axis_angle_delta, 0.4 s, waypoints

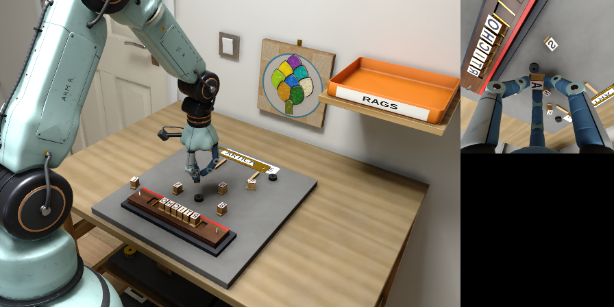R 379 -184 111, 1 0 -100, 98 -21 1, 14, tips 0 -19 146, 15 9 146, -7 4 143. Base. Camera -491 -450 739, 83 18 -53, 23 -97 4

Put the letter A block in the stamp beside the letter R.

position: -9.5 -3.5 -0.1; rotation: 0.00 0.02 -1.00 26.7; gripper: 0.0; thumb: 0.0 0.9 -0.4; index: -0.8 -1.1 -0.6; middle: 0.3 -0.2 -0.2
base: 0.0 0.0 0.0
